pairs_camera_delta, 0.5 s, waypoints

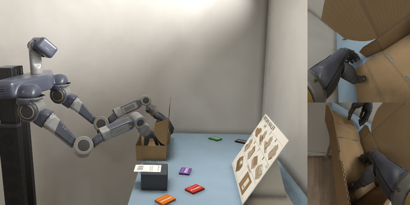R -8 270 1810, 3 98 20, 70 -17 70, 90, tips 15 -6 124, 21 99 126, 5 98 126, -13 99 121, -28 100 105. L 60 194 2041, 0 98 19, -100 -1 8, 60, tips 15 -9 125, 21 -84 126, 4 -84 125, -12 -85 122, -27 -87 110. Base. Camera 1486, -1 -98 -20

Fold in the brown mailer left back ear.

R: position x=-2 y=+26 z=+4 rotation rx=-0.7 ry=-0.4 rz=+1.8 grip=-10 thumb thumb_x=+2 thumb_y=+11 thumb_z=+2 index index_x=+0 index_y=+0 index_z=+0 middle middle_x=-2 middle_y=+14 middle_z=-1 ring ring_x=+0 ring_y=+0 ring_z=+0 little little_x=+0 little_y=+0 little_z=+1 | L: position x=-34 y=+26 z=-37 rotation rx=-3.2 ry=-0.4 rz=+0.0 grip=+1 thumb thumb_x=+0 thumb_y=+0 thumb_z=+0 index index_x=+0 index_y=+0 index_z=+0 middle middle_x=+0 middle_y=+0 middle_z=+0 ring ring_x=+0 ring_y=-1 ring_z=+0 little little_x=+0 little_y=-1 little_z=+0 | base forward=+0 left=+0 turn_left=+0.0
